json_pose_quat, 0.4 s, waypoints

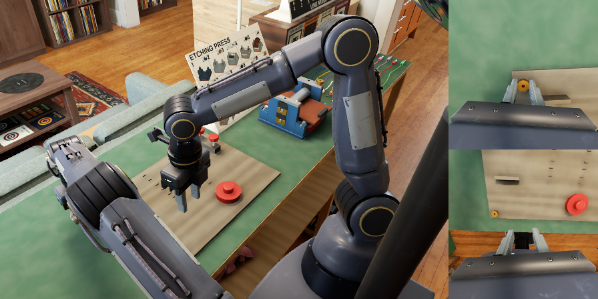R 382 5 182, 0 0 -100, 12 -99 0, 38. L 671 120 23, 7 -1 -100, -13 -99 0, 24. Base. Camera -20 370 773, 49 -60 -64, -77 -64 1
{"right": {"position": [0.382, 0.005, 0.182], "rotation": [0.000, -0.998, -0.062, 0.002], "gripper": 0.038}, "left": {"position": [0.671, 0.120, 0.023], "rotation": [0.003, 0.997, -0.066, 0.033], "gripper": 0.024}, "base": [0.000, 0.000, 0.000]}

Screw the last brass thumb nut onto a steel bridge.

{"right": {"position": [0.382, 0.020, 0.171]}, "left": {"position": [0.660, 0.125, 0.108], "rotation": [0.003, 0.998, -0.059, 0.033], "gripper": 0.000}}
